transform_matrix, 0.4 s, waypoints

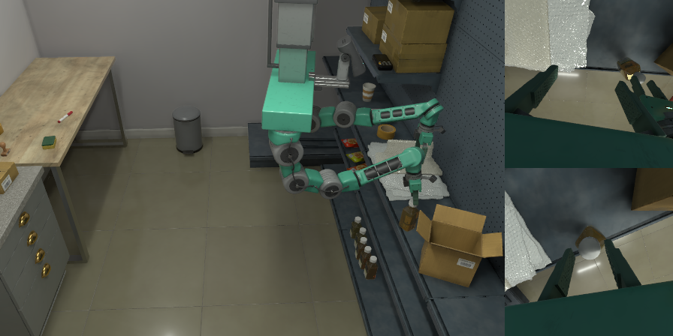R 591 -65 971, 24 0 -97, -1 -100 0, 52. L 613 121 1096, 0 0 -100, 0 -100 0, 104. Base. Camera 67 -1665 2282, -11 79 -60, 99 14 0
right matrix: 0.972 -0.007 0.236 0.591 -0.007 -1.000 -0.002 -0.065 0.236 0.001 -0.972 0.971; gripper: 0.052
left matrix: 1.000 0.000 0.000 0.613 0.000 -1.000 0.000 0.121 0.000 0.000 -1.000 1.096; gripper: 0.104
base: 0.000 0.000 0.000

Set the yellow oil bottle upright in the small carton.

right matrix: 0.971 -0.006 0.239 0.591 -0.006 -1.000 -0.003 -0.065 0.239 0.001 -0.971 0.944
left matrix: 1.000 0.000 0.000 0.613 0.000 -1.000 0.000 0.122 0.000 0.000 -1.000 1.096
